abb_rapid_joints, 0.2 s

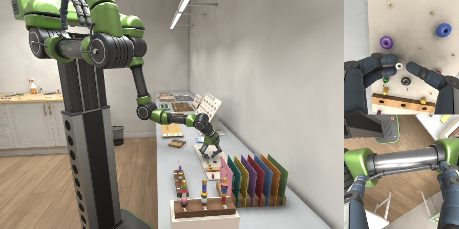R joints -2 78 129 -2 113 1, 267 -211 1560, 0 0 -100, 100 0 0, 126, tips 0 -75 146, 12 74 147, -12 74 147. L joints 14 5 86 -22 -61 -141, 523 362 876, -4 -4 -100, 68 73 -6, 14, tips 0 16 129, 12 -15 131, -12 -15 130. Torso joints 762. Base. Camera 983 -590 1437, -59 76 -27, 79 61 -1
T_ROB_R: MoveAbsJ [-2.1,77.8,129.1,-1.6,113.2,1.0], vmax, fine, tool0;
T_ROB_R: g_MoveTo 126.1;
T_ROB_R: Set_thumb [0.0,-74.8,145.6];
T_ROB_R: Set_index [11.5,73.6,146.7];
T_ROB_R: Set_middle [-11.5,73.6,146.7];
T_ROB_L: MoveAbsJ [13.8,4.9,86.5,-21.9,-61.0,-141.5], vmax, fine, tool0;
T_ROB_L: g_MoveTo 13.7;
T_ROB_L: Set_thumb [0.0,16.0,129.5];
T_ROB_L: Set_index [11.5,-14.8,130.6];
T_ROB_L: Set_middle [-11.5,-14.8,130.1];
Set_torso [762.0];
Set_base [0.0,0.0,0.0];

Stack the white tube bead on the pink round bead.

T_ROB_L: MoveAbsJ [13.8,4.9,86.0,-22.0,-60.4,-141.3], vmax, fine, tool0;
T_ROB_L: g_MoveTo 14.1;
T_ROB_L: Set_thumb [0.0,15.4,129.2];
T_ROB_L: Set_index [11.5,-14.9,130.2];
T_ROB_L: Set_middle [-11.5,-15.3,130.0];
Set_base [0.0,-0.3,0.0];
